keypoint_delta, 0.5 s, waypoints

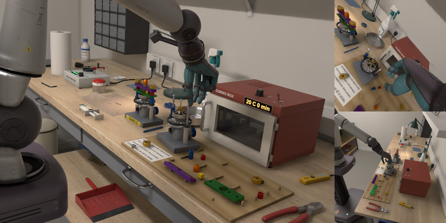R 95 271 959, -1 100 1, 55 0 83, 21, tips 15 29 125, 23 65 126, 7 65 125, -10 41 66, -22 39 59. Base. Camera 456, 2 31 95, 100 -7 0

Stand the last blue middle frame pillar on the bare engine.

R510607471500500495505500503t500500500i500499500m500500500r500500499l500500500 B500500500
